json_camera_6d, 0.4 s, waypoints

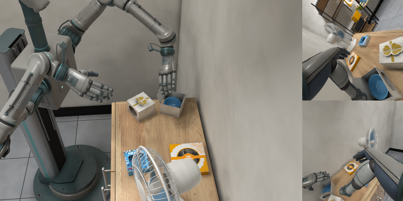R -177 -64 1216, 68 7 73, 57 58 -59, 93, tips 15 -10 122, 21 103 119, 4 105 123, -13 105 119, -28 101 98. L 74 -66 1488, 23 82 52, 23 -57 79, 93, tips 15 23 115, 21 -116 111, 4 -118 115, -13 -118 112, -29 -114 89. Camera 1198, -1 -69 -72
{"right": {"position": [-0.177, -0.064, 1.216], "rotation": [0.462, -0.813, -0.354, 0.565, 0.578, -0.589], "gripper": 0.093, "thumb": [0.015, -0.010, 0.122], "index": [0.021, 0.103, 0.119], "middle": [0.004, 0.105, 0.123], "ring": [-0.013, 0.105, 0.119], "little": [-0.028, 0.101, 0.098]}, "left": {"position": [0.074, -0.066, 1.488], "rotation": [-0.945, 0.058, 0.322, 0.234, -0.566, 0.790], "gripper": 0.093, "thumb": [0.015, 0.023, 0.115], "index": [0.021, -0.116, 0.111], "middle": [0.004, -0.118, 0.115], "ring": [-0.013, -0.118, 0.112], "little": [-0.029, -0.114, 0.089]}}

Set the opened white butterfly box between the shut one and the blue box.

{"right": {"position": [-0.177, -0.064, 1.216], "rotation": [0.461, -0.813, -0.354, 0.566, 0.577, -0.589], "gripper": 0.093, "thumb": [0.015, -0.010, 0.122], "index": [0.021, 0.103, 0.119], "middle": [0.004, 0.105, 0.123], "ring": [-0.013, 0.105, 0.119], "little": [-0.028, 0.101, 0.098]}, "left": {"position": [0.093, -0.061, 1.516], "rotation": [-0.919, -0.034, 0.393, 0.306, -0.688, 0.658], "gripper": 0.093, "thumb": [0.015, 0.024, 0.116], "index": [0.021, -0.116, 0.111], "middle": [0.004, -0.118, 0.115], "ring": [-0.013, -0.118, 0.112], "little": [-0.028, -0.114, 0.089]}}
